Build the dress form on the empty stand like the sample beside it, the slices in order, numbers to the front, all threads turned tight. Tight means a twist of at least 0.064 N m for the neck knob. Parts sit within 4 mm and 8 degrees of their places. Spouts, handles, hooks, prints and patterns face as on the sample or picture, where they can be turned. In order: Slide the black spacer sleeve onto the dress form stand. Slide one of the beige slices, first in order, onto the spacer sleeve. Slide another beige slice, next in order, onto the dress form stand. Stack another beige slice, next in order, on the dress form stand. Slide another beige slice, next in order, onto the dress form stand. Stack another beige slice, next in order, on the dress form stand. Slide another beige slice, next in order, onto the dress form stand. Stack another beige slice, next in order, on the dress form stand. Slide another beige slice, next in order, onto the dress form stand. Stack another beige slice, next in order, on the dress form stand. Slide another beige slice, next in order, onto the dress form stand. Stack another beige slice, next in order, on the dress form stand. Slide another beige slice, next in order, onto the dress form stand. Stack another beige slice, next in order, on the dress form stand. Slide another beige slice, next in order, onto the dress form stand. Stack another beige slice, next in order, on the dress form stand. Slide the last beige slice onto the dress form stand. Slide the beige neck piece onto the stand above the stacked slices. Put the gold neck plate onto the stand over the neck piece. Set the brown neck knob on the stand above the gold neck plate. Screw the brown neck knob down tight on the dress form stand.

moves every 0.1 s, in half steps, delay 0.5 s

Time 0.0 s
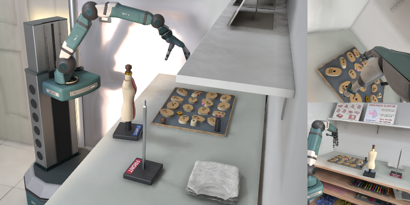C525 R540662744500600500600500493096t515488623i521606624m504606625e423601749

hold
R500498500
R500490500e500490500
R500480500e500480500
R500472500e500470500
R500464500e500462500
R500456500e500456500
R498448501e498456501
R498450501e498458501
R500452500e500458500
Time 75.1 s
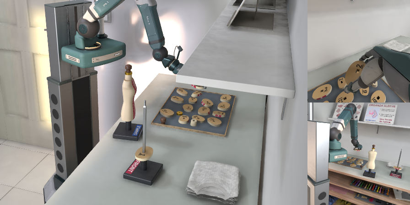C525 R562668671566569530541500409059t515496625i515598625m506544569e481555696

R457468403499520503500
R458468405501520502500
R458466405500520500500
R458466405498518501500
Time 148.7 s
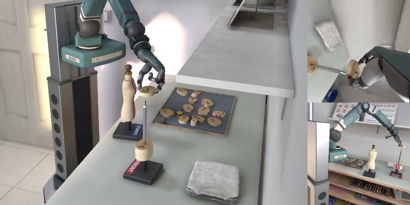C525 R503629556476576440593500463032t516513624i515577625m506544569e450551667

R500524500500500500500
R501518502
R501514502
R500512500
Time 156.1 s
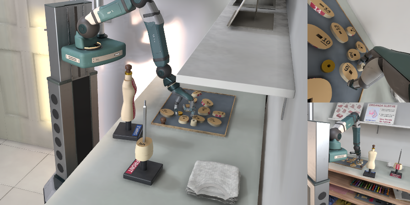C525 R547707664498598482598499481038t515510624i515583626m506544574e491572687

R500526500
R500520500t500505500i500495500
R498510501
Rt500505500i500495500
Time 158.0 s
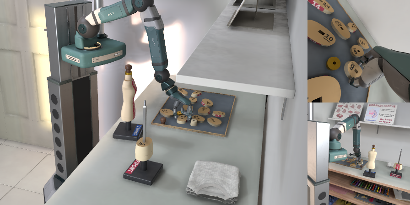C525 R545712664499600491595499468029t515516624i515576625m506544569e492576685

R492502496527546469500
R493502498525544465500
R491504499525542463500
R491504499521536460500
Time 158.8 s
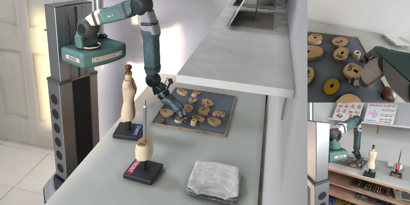C525 R543712663537590522554498416029t515516624i515576626m506544569e493580681

R500500500500502496500t500499500i500501500
Rt500497500i500503500
Rt500495500i500505500
Rt500494500i500506500m500500503
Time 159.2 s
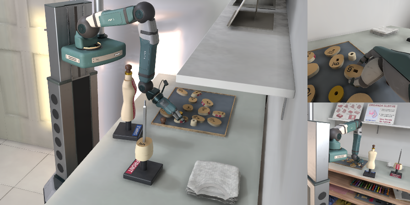C525 R543712663564574522534499406029t515516624i515576626m506544569e495588679

Rt500497500m500500504
Ri500502500m500500504
R500498500m500500503
R500486500
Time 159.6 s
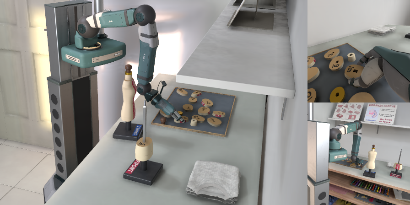C525 R543712663569570521531499405032t515514624i515578626m506544569e496590678

R500476500t500494500i500506500
R500480500498498505500t500489500i500510500
R502490499495492515500
R506492500490484525500
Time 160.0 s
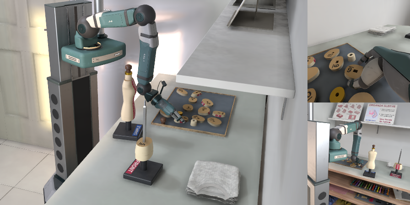C525 R543712663568570521531499405038t515510624i515583626m506544573e496590678

R507492502485476535500
R507492502480468539500
R507494502478464538500
R507496502477460536500
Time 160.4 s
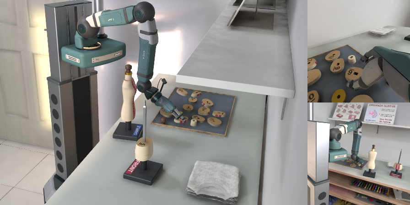C525 R543709663567571522532499405046t515505625i515589626m506544574e494586679

R508494504476458532500
R506496504474456529500
R506498504473454525500
R507498506472454521500
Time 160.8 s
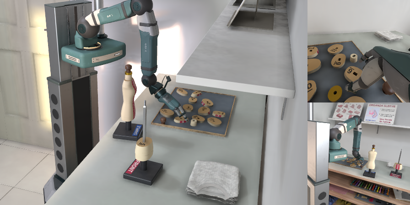C525 R543708663545586523548498412054t515499624i515593626m506544574e492578681

R505498507471454519500
R503498507470452516500
R501500508469452514500
R501500508467454510500
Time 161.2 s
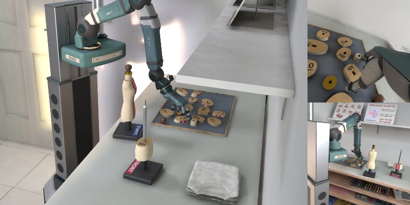C525 R543708663514598513575498434054t515499624i515593626m506544574e490573684

R498500507466454506500
R496502508463454505500
R496502506462456501500
R496502506461458498500
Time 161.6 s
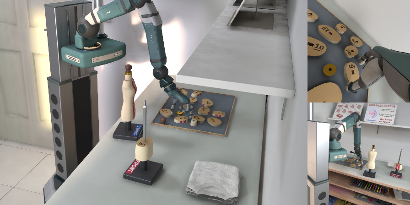C525 R544708664500600496592498461054t515499624i515593626m506544574e490572686

R496502506459460494500
R495504504463468492500
R496504501470476494500
R498502501482486496500
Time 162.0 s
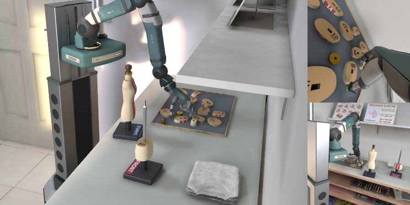C525 R543708664500596471600499495054t515499624i515593626m506544574e491572688

hold
hold
R502498499500500500500
R502498499497498499500
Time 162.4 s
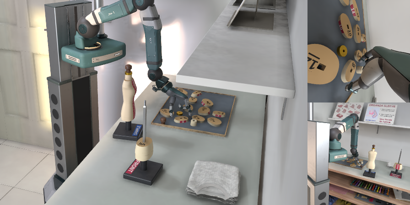C525 R543708665514583446597498523054t515499624i515593626m506544574e494575689

R502498499
hold
hold
R500500500
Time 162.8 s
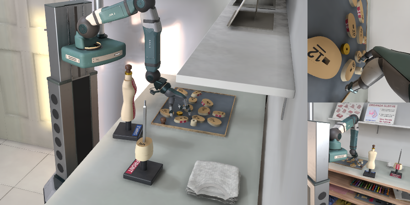C525 R543708664519578441596499530054t515499624i515593626m506544574e495577689

hold
R503506501503502501500
R504510500507504502500
R502514499508506504500
R500518500508504504500
R500518500
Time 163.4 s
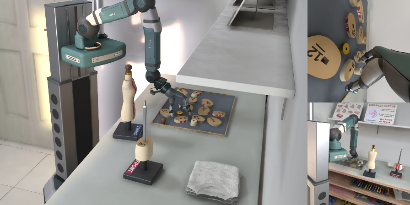C525 R543707664520577440595499530054t515499624i515593626m506544574e495577689

R500516500t500505500i500496500
R500508500501500502500
Rt500505500
R500500500500500500500t500505500i500496500
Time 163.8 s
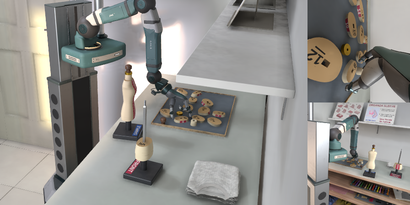C525 R544710664517580443596499528054t515499624i515593626m506544574e495578689

Rt500505500
Ri500496500
Ri500498500
Ri500497500m500500497
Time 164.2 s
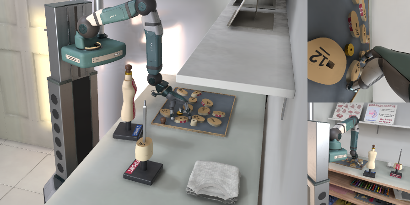C525 R544712664516581444596500527048t515503624i515590626m506544574e496580688

R500500500502502499500t500504500
R500498500509508501500i500496500m500500497
R501498497518514504500m500500497
R504498494530526506500
R504496494538536505500
R504496494542544504500
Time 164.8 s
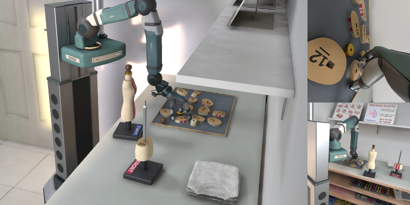C525 R544712664516581444596500527045t515506624i515588626m506544572e496580688

R504496492542548499500
R502498493539550496500
R500498494538550492500
R500498494536552489500
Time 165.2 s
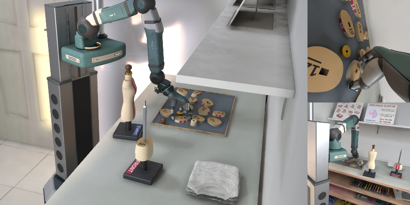C525 R544712664506590456599499512044t514506624i515588625m506544569e495578688

R498500494535552485500
R496502495532552484500
R496502495531552480500
R496500495529550474500t501505500m500500499
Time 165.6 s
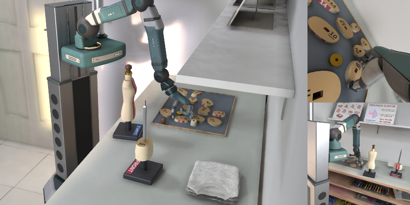C525 R544712664497599485597499477044t514506624i515588625m506544569e493576686

R493502494527550471500
R492502496528548466500
R493504498527544464500
R493504498522538462500
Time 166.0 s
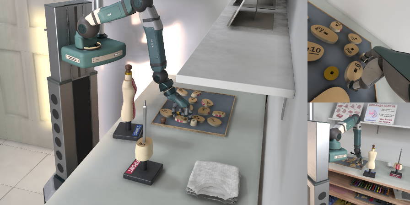C525 R544712664510599512578500438044t514506624i515587625m506544569e492576684

R493504498518532463500
R493504498514524469500
R496504500511516477500t500503500i500497500
R498502501506508487500t500501500i500499500
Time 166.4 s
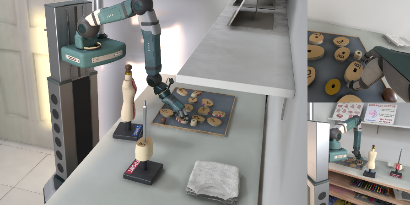C525 R544712664536591523555499416043t515507624i515588625m506544568e492579682

Rt500499500i500501500
Rt500496500i500503500
Rt500495500i500505500
Rt500494500i500505500m500500503
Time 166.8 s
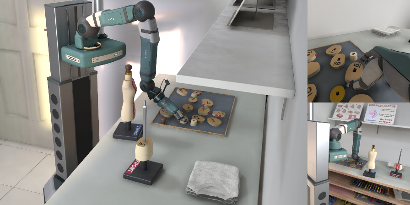C525 R544712664561576523536500407043t515507624i515588625m506544568e495586680

Rm500500504
Rm500500505
R500498500
R499488498m500500502
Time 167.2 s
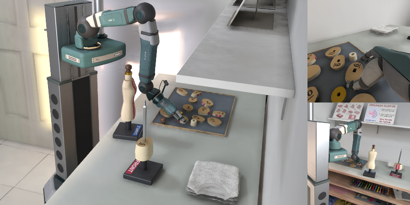C525 R544712664564573523534500406047t515505624i515590625m506544568e495588679

R500476500t500506500i500494500
R500478500499498503500i500489500m500500501
R499486503495494510500i500495500
R501490502491486521500t500505500i500495500
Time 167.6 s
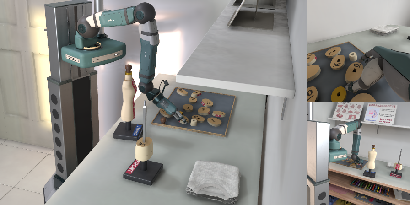C525 R544712664564573523534500406053t515500624i515594625m506543573e495588679

R503492501487478528500t500502500i500499500
R503492503483472534500t500504500i500495500m500500498
R503492503479466536500t500501500i500499500m499500500
R503492503478462534500t500504500i500496500m500500498
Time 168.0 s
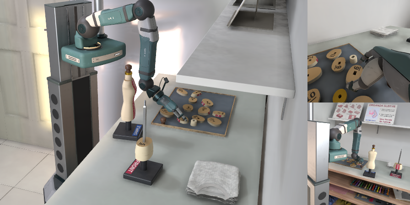C525 R544709664563574523535500406045t515505624i515586625m506543574e494584680

R504494505478460532500t500501500i500501500m500500501
R506494504476458528500
R504496505475456524500
R504496505473454521500
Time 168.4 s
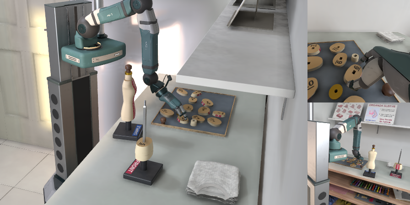C525 R543708664541588523551499414039t515509624i515583625m506543573e492577682

R505496507473454519500
R505498507471454515500
R505498507471454513500
R504498505469454509500
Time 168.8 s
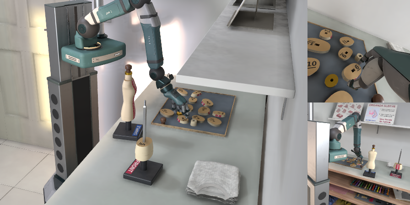C525 R543707665514598515574499433038t515510624i515583625m506543574e490572684

R504498505470458507500
R503500503482474504500
hold
hold
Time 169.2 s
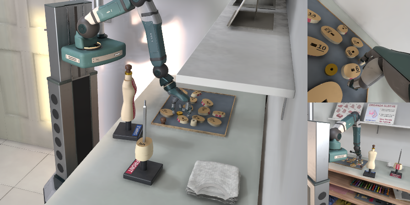C525 R543706665499600496593499462038t515510624i515583625m506543574e490570686

R498500501500500500500
hold
R500500500497498499500
R501500502485482501500
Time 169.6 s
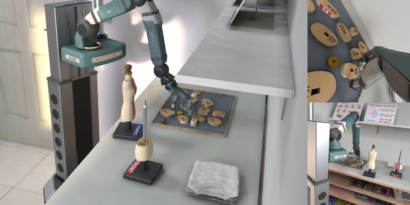C525 R544706665497598479599500486038t515510624i515583625m506543574e490570688

R501500504473466502500
R500500506463460499500
R500502504463460497500
R496502501462464495500
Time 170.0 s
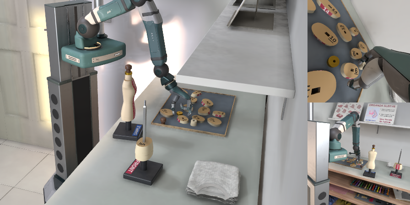C525 R544706665497598478599500486038t515510624i515583625m506543574e491570688

R494502500463470492500
R494502500471478491500
R494502500481486494500
R498500501490492497500
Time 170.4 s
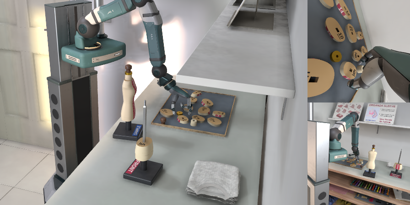C525 R544706665507589456599499514038t515510624i515583625m506543574e492572689

hold
R500500500500500500500
R499500498
hold
